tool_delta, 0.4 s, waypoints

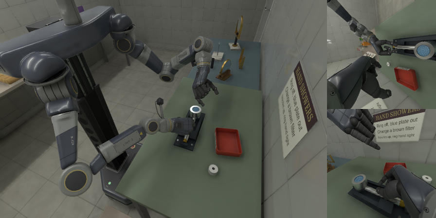R 84 614 542, 32 70 64, 95 -18 -27, 0, tips 15 35 125, 16 57 125, 6 44 75, -10 40 66, -21 39 59. L 178 491 572, 54 69 -48, 78 -21 58, 51, tips 15 -1 124, 15 -92 125, 6 -44 75, -10 -40 66, -21 -39 59. Base. Camera 702, -4 69 72, 100 6 0

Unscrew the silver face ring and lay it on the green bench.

R500501499500500500499t500500500i500500500m500500500r500500500l501500500 L606489509515575487499t500500500i500500500m500500500r499500501l500500501 B500500500
